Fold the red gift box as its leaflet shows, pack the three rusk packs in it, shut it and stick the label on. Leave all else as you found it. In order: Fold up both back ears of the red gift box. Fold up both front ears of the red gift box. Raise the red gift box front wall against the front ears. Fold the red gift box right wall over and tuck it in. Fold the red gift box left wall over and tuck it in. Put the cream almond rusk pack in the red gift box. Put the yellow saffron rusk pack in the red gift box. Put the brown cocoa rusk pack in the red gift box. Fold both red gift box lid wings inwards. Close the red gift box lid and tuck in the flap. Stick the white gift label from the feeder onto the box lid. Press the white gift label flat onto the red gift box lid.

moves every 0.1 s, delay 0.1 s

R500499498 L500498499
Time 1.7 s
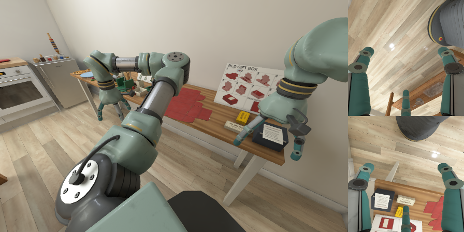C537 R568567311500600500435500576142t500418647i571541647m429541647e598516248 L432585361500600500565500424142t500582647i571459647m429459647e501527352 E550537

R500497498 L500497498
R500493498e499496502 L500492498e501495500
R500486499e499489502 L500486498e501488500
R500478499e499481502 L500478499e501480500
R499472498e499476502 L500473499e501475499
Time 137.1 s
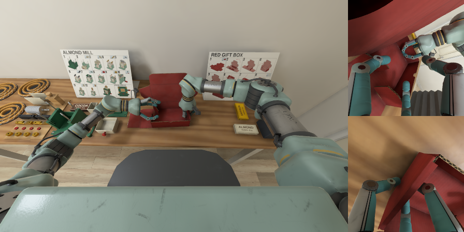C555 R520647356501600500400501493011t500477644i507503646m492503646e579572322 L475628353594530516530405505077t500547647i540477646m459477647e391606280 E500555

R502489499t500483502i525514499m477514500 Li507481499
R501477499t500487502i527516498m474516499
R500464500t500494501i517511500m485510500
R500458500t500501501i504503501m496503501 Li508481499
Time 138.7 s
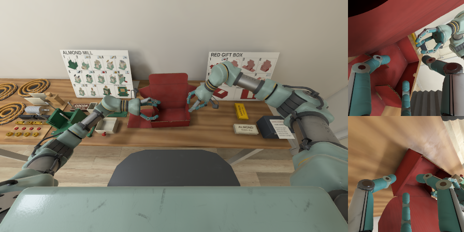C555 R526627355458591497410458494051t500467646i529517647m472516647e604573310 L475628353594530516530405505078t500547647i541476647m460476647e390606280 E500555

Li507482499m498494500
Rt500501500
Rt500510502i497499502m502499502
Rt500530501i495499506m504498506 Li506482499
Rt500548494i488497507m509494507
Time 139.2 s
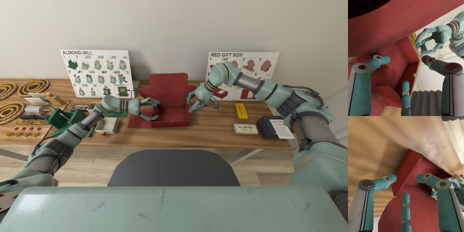C555 R526627355458591497409458494046t500473648i528517648m472516648e604573310 L475628353594530516530405505078t500547647i541476647m460476647e390606280 E500555

Rt500554483i484495505m514491505
Ri489496503m510494503
Lm498495500
Rt500502498i496498500m504498500
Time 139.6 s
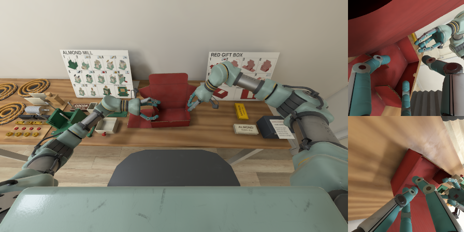C555 R526627355458591497409458494030t500527636i516514655m482510655e604573310 L475628353594530516530405505078t500547647i541476647m460476647e390606280 E500555

Rt500495503i496497497m504497497
Rt500485510i495495485m506497486
Rt500481511i499496467m503499467
Rt500474512i507500460m495504459
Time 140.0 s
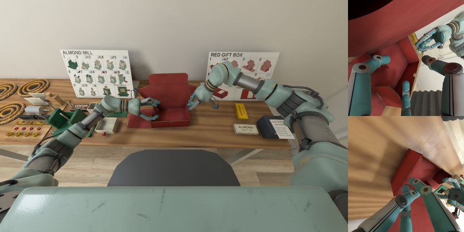C555 R526627355458591497409458494012t500521639i507507646m491505647e604573310 L475628353594530516530405505078t500547647i540477647m459476647e390606280 E500555

Rt500484506i508504469m491506469
Rt500486506i503504481
Rt500493502i503503497m497503497 Lm499495499
Ri501501498m499501498
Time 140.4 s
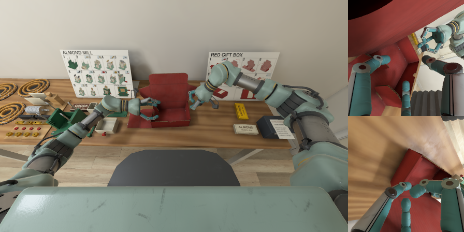C555 R526627355458591497409458494011t500504645i516509610m484509610e604573310 L475628353594530516530405505078t500547647i540477647m459476647e390606280 E500555

R499499500500497500500
R494497500502485496500 Li506483499
R489495500504471492500 L499507499
R484492500506461489500 L499495499i506483498
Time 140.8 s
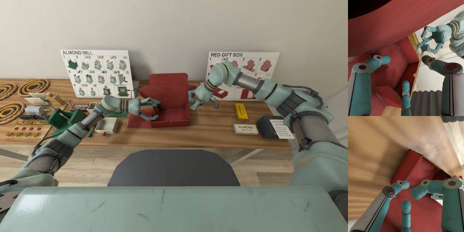C555 R526627355461592494409460485010t500500647i516510609m484510609e600570313 L475628353594530517530405505077t500547647i541477647m460477646e390606280 E500555

R483492500506458487500 L498482499
R483491500507457487500 L497471499494498500500m497496500
R483491499507457487500 L494466498490495500500i503489499m500503501
R484491497507457488500 L491474494481491502500i498508501m501504501
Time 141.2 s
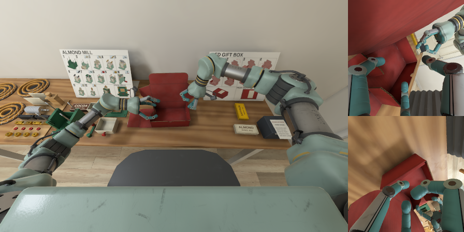C555 R521625355477596487421474445010t500500647i516510609m484510609e590562319 L475624353594531516530405507088t500547647i544462646m459472646e389603279 E500555

R484491496507457487500 L487485492473487503500i495513501
R485492497507457487500 L481496490463482504500i495513501m501502500e483481496
R485492498506458487500 L476499490455478505500i497509500
R487495498505463489500 L473501489450476506500
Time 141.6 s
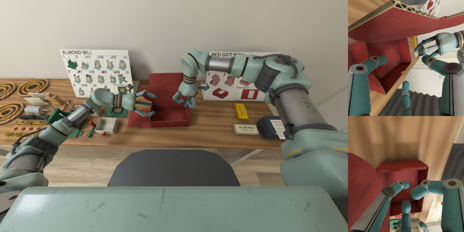C555 R516622354502599490463492408010t500500647i516510609m484510609e573550325 L469618350589541519529416545080t500547647i541473647m459476647e380595277 E500555

R490498498504469490500 L473501488448475506500
R494507499503476489500 L474502488447475506500
R497516501503481488500 L474502488448474506500
R501526503502488486500 L476502490450471505500
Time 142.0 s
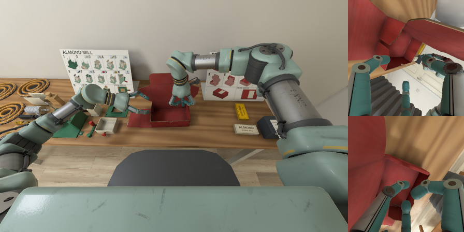C555 R513623354518598498498498400010t500500647i516510609m484510609e563546327 L460619346581557514512462592078t500547647i541476646m459476647e376585278 E500555

R504533504501494486500 L479503490452468505500
R506536504501499486500 L485505490456463505500
R507534504501500487500 L488507490459460506500
R510526503501500491500 L491507491461458507500
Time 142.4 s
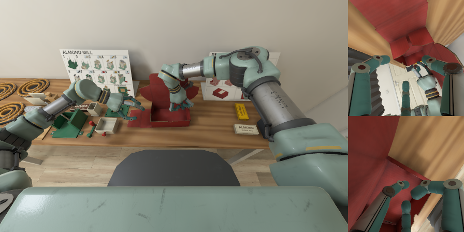C555 R514634356535594501506499400010t500500647i516510609m484510609e551552327 L452622343573568508473517595078t500547647i541476646m459476647e373581276 E500555

R514516503501500495500 L492506491462457507500
R520506503 L492506492461456507500
R524501502 L492507492462456508500
R527499501 L492507493461456508500
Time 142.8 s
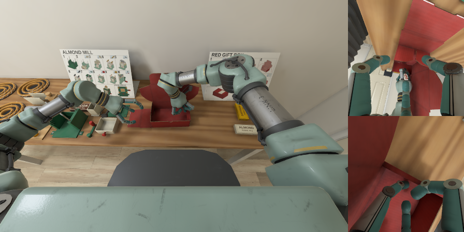C555 R519640358541591502506500400010t500500647i516510609m484510609e552554327 L448625340562578509430549552078t500547647i541476646m459476647e372579277 E500555

R527499500 L493507493464459507500
R527499500 L495505495475471505500
R524499500500501502500
R511498497501507509500 L500499498496496501500
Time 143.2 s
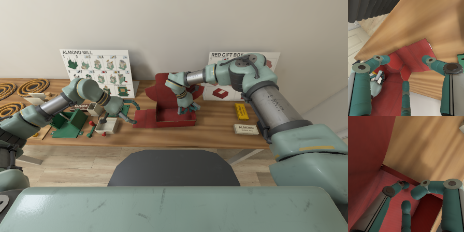C555 R527640358541591502506500400010t500500647i516510609m484510609e558553327 L445628338554584504416554500078t500547647i541476646m459476647e373579278 E500555

R495497495502513517500
R484497494503518524500 L501498498500500500500
R480498494503519526500
R482501496502521526500
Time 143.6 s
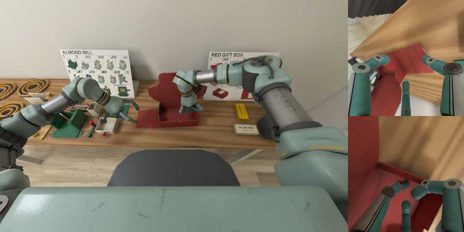C555 R526640357521598500490502400010t500500647i516510609m484510609e573557325 L445628338553585503415553495078t500547647i541476646m459476647e373578279 E500555

R484505498500521525500
R487509500499521525500
R490513501498520523500
R493517501498515517500
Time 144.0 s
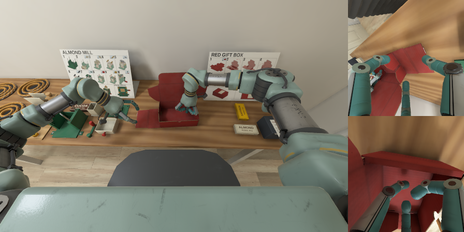C555 R519642357491600498466495406010t500500647i516510609m484510609e584567321 L445628338553585503415553495078t500547647i541476646m459476647e373578279 E500555

R496520501499509511500
R498521499500504505500
R500520499
R501513498
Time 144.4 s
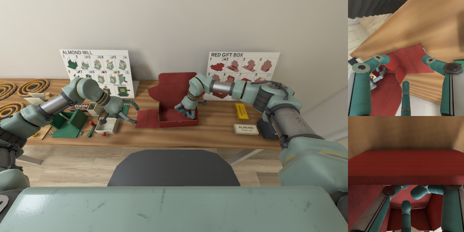C555 R517648357478598498457489411010t500500647i516510609m484510609e586574318 L445628338553585503415553495078t500547647i541476646m459476647e373578279 E500555

hold
R500509495t500495503 L501499500
Rt500494504
Rt500493505
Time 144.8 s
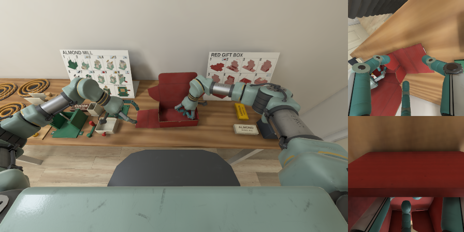C555 R517650359477597500456489411013t500506643i516510609m484510609e586575318 L445628338553585503415553495078t500547647i541476646m459476647e373579279 E500555

Rt500491506 Lt500499500
Rt500490506 Lt500488503i496502503m504503503
Rt500489507 Lt500466504i488505507m511507507
Rt500489507 Lt500446497i478509508m520512508
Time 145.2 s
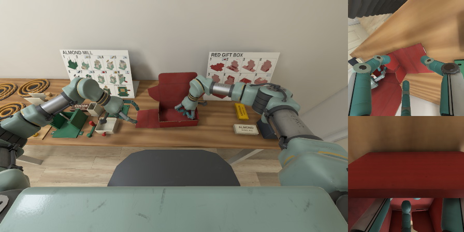C555 R517650359477597499456489411013t500505643i516510609m484510609e586575318 L445628338553585503415553495065t500534650i538478650m462478650e373578279 E500555

Rt500488507 Lt500435482i477509506m521513505
Rt500487508 Lt500453480m515509502
Rt500486508 Lt500475485i491504500
Rt500485509 Lt500494495i493503499m504503500
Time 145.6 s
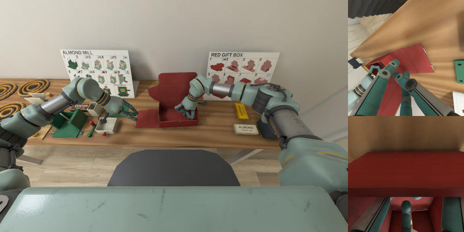C555 R517649359477597499456489411012t500504644i516510609m484510609e586575319 L445628338553585503415553495033t500470633i516486656m481489656e373579279 E500555

Rt500485509 Lt500504503i494504496m506504497
Rt500484509 Lt500512508i494506485m508504485
Rt500483509 Lt500527515i500505467m504502467
Rt500482509 Lt500523511i505501460m496497459
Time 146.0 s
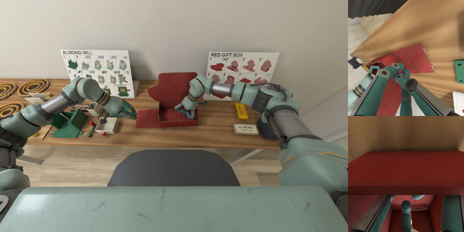C555 R517649359477597499456489411012t500504645i516510609m484510609e586575319 L445628339553585503415553495010t500480639i508495640m492496640e373579280 E500555

Lt500516507i507497471m492494469
Rt500481509 Lt500512505i502496484m497495481
Rt500480509 Lt500507502i503497493m497497497
Lt500505501i503498497m498499498
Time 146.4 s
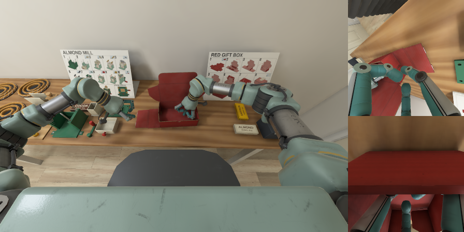C555 R517649359477597499456489411012t500504645i516510609m484510609e586575319 L445628339553585503415553495011t500496645i515492611m484491610e373579280 E500555

Rt500479509 L499501502i502499497
Rt500478509 L491510510500500501500m500500498
Rt500478510 L483522520500499502500i500500499
Rt500478510 L478531525500499503500
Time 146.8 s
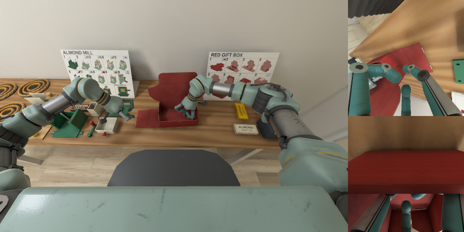C555 R517649359477597499456489411011t500502645i516510609m484510609e585575319 L442631342552585503415552495010t500500646i517491608m483491609e374579281 E500555

Rt500478510 L480536524
Rt500477510 L488536516500500502500
Rt500476510 L497535508
L503530502
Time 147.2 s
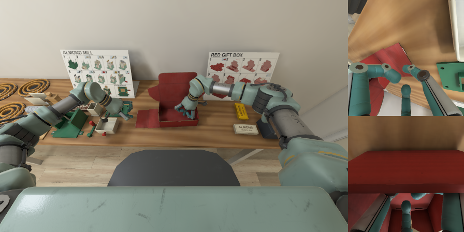C555 R517649359477597499456489411011t500502646i516510609m484510609e586575319 L437644348550586503414550494010t500500647i517491608m483491609e378584283 E500555

Rt500475510 L505523500
L506513500
L508505500
L508501500
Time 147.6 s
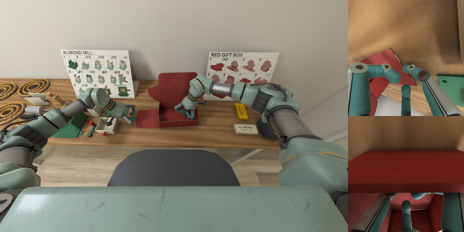C555 R517649359477597499456489411011t500502646i516510609m484510609e586575319 L439650348550586503414550494010t500500647i517491608m483491609e380587284 E500555

Rt500474509 L508499500
L506496500
L505493500
R501511498t500475510 L505492500
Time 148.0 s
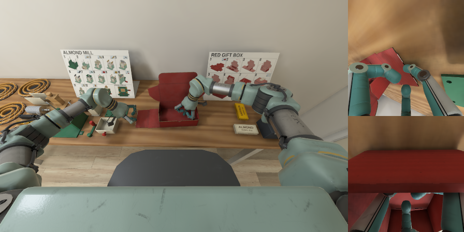C555 R517649359477597499456488411010t500500645i516510609m484510609e586575319 L440649349550587503413550494011t500502648i517491608m483491609e380587285 E500555

Rt500476510 L505490500
Rt500477510 L506486500t500496498
L509481501
L513479501t500494497
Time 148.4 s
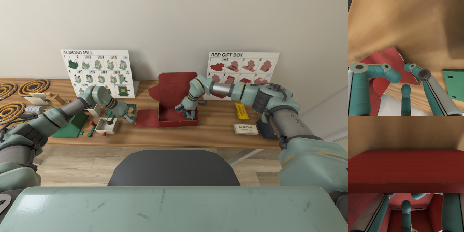C555 R517649359477597499456489411010t500500645i516510609m484510609e586575319 L441645349549587503413550494012t500504649i517491608m483491609e380586285 E500555

Rt500478510 L517479501t500493497
L520481501t500491496
L522484501t500490495
L519490501t500489494
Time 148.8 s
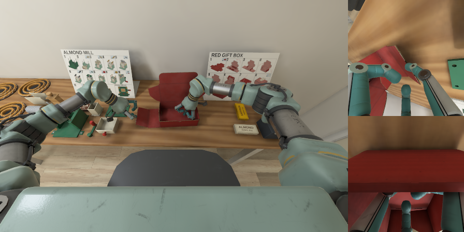C555 R517649359477597499456489411009t500500645i516510609m484510609e586575320 L445638349549587503413549494012t500504649i517491608m483491609e380583288 E500555

Rt500479510 Lt500489494
hold
Lt500499500
Lt500500501
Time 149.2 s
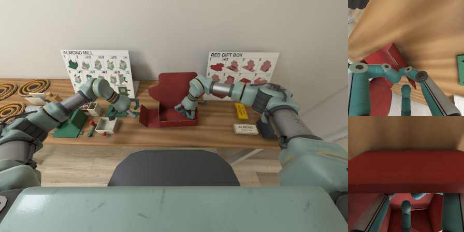C555 R517649359477597499456489411011t500502645i516510609m484510609e585575319 L447637349550587503414550494016t500490640i517491608m483491609e380583288 E500555

hold
L502501500t500503503
L492497500500500497500t500507505
L480495499500500494500t500508505
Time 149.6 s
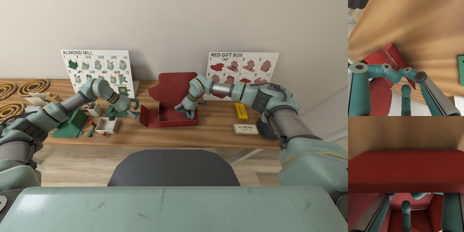C555 R517649359477597499456489411010t500501645i516510609m484510609e586575319 L447637349551586503414551495016t500491641i517491608m483491609e380583288 E500555

L470502499500500496500t500508505
L468512498500500499500t500506503
L478520498500500502500
Rt500477510 L491522499500500503500t500502501
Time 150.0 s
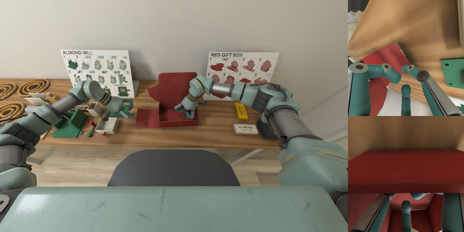C555 R517649359477597499456489411010t500501645i516510609m484510609e586575319 L437640349553585503416553494010t500500647i517491608m483491609e377583283 E500555

L501522500500500504500
L505521500
L504515500
Rt500476510 L502507499500500501500
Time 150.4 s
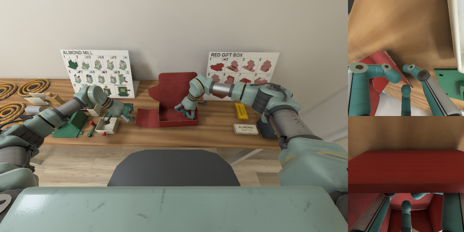C555 R517649359477597499456489411010t500502645i516510609m484510609e585575319 L437648348551586503414551494010t500500647i517491608m483491609e378586283 E500555

L501501500
hold
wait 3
L501500501
hold
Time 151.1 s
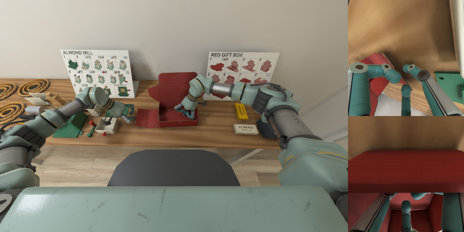C555 R517649359477597499456489411010t500501645i516510609m484510609e586575319 L437648348550587503414550495010t500500647i517491608m483491609e379586283 E500555

hold
hold
L507499500
L514499500
Rt500475511 L519499501
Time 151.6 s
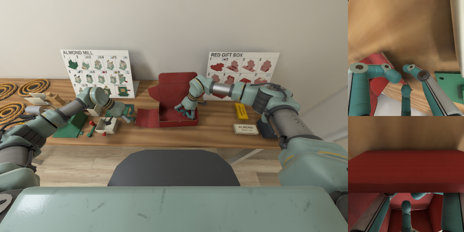C555 R517649359477597499456489411010t500501645i516510609m484510609e586575319 L438648349550586503414550495010t500500647i517491608m483491609e379587284 E500555

L519497501500500498500
Rt500476510 L515488501500500488500
Rt500474510 L512477500501500477500
L509469501502500470500
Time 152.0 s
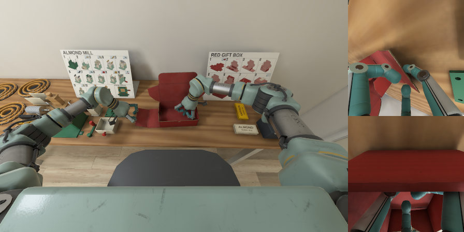C555 R517649359477597499456488411011t500502646i516510609m484510609e585575319 L444646349556583503418556495010t500500647i517491608m483491609e380589284 E500555

L510466501502500470500
Rt500473510 L513467501502499474500t500499499
Rt500473510 L517469501501499478500
Rt500472510 L522472501501500482500t500498499
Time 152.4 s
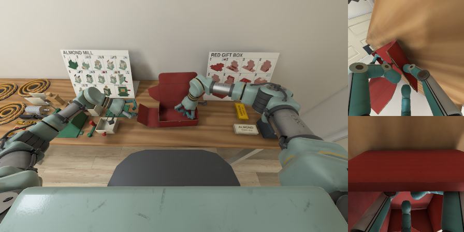C555 R517649359477597499456489411010t500501646i516510609m484510609e586575319 L448636349579561505439579496010t500501647i517491608m483491609e380591280 E500555

L525474502501500486500t500498499
L529477502501500490500
Rt500471510 L530481502500500493500t500498499
L522488501t500498499
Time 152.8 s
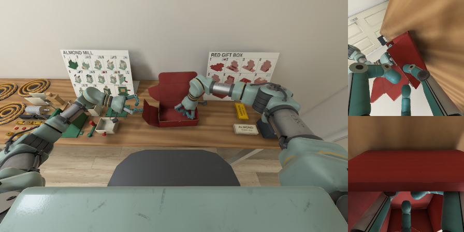C555 R517649359477597499456488411010t500501646i516510609m484510609e586575319 L457625350589545506455589497010t500501647i517491608m483491609e382595281 E500555

Lt500498499
L503498500500500499500
Rt500471509
L501500500
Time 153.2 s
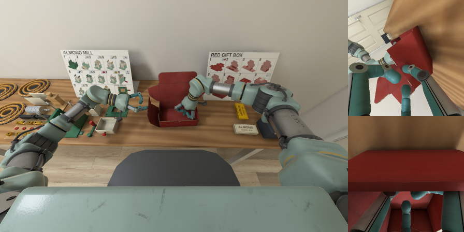C555 R517649359477597499456488411010t500501646i516510609m484510609e586575319 L461623350590542506458591497010t500499646i517491608m483491609e383596282 E500555

Rt500472509 L503500500501501500500
Rt500474509 L512500501508504501500
L522501502517508501500t500501500
L529501502524511502500
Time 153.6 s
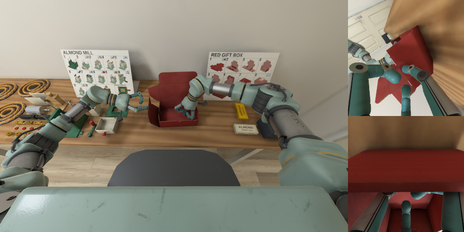C555 R517649358477597499456488411010t500499645i516510609m484510609e586575319 L463623351591542506458591503011t500498646i517491608m483491609e385597283 E500555

Rt500474511 L530502502529513502500t500502501
Rt500476511 L524502502534516503500
Rt500474511 L518503502539519503500t500503502
Rt500476510 L513503502542520504500
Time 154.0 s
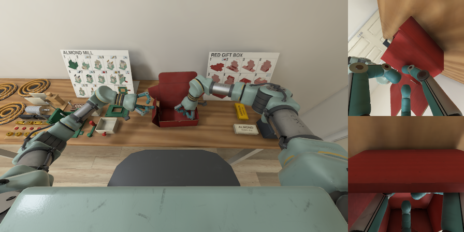C555 R517649359477597499456488411010t500499645i516510609m484510609e585575319 L472624351590543506459581542011t500498645i517491608m483491609e389599285 E500555

Rt500476510 L512503502544521504500t500504503
L512504502544521504500
Rt500477510 L513504502544522504500
L514506502541521504500t500503502
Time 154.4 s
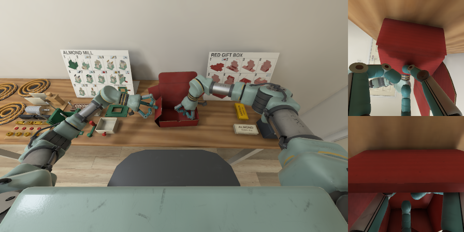C555 R517649359477597499456488411010t500500645i516510609m484510609e585575319 L476625352590544506473545585010t500499647i517491608m483491609e391600287 E500555

Rt500478510 L515507502537519504500t500503502
L515510502527513503500
Rt500478511 L516511501518509503500t500503501
Rt500479511 L516512501508504505500
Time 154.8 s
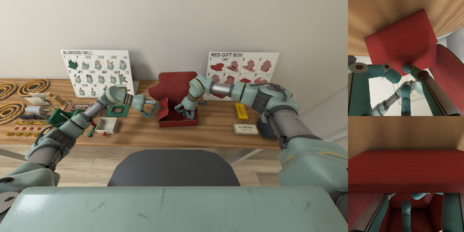C555 R517649359477597499456489411010t500500645i516510609m484510609e586575319 L481628353589546506491505599010t500499647i517491608m483491609e394601289 E500555

L516512500503502509500
Rt500476510 L513511501499500515500
Rt500475510 L509509501498500520500e507485519
L504506501498499523500
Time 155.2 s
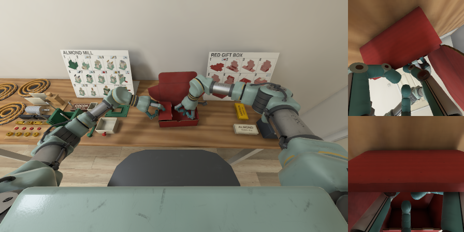C555 R517649359477597499456489411011t500502646i516510609m484510609e585575319 L486632353583556505494500600010t500501647i517491608m483491609e397599294 E500555

Rt500474510 L502504500499499522500
L500502500499499516500
Rt500473510 Lt500502501
hold
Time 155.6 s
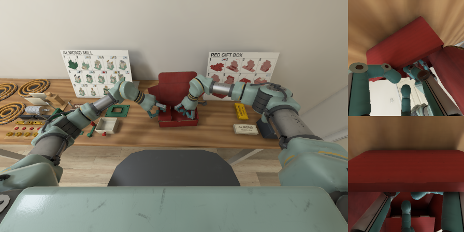C555 R516649359477597499456488411011t500502646i516510609m484510609e585575319 L486634353567574505493500600010t500501647i517491608m483491609e398593299 E500555

L500501500t500501501
Rt500472510
R501509497500499499500
R502492496501495499500 L502501500500501504500t500501500
